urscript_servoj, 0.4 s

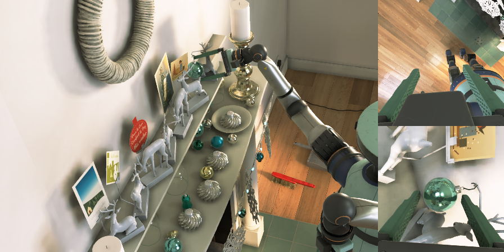R joints 146 113 -80 91 -110 75 -70, 290 -736 1369, 85 -46 -25, -3 -53 85, 76. L joints 164 18 -143 59 -27 115 -159, 382 232 1442, 0 0 -100, 0 -100 0, 80. Torso joints 438. Camera 862 775 2608, -22 -69 -69, -91 41 -11
servoj([2.5529, 1.9662, -1.4001, 1.5950, -1.9153, 1.3033, -1.2176]) # right
rq_move(13) # right
servoj([2.8559, 0.3224, -2.4990, 1.0341, -0.4735, 2.0124, -2.7717]) # left
rq_move(0) # left
set_torso([0.438])

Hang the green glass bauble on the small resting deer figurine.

servoj([2.5858, 2.0073, -1.2163, 1.7178, -1.8994, 1.5318, -1.2129]) # right
servoj([2.8569, 0.3239, -2.4993, 1.0396, -0.4734, 2.0089, -2.7701]) # left
set_torso([0.439])
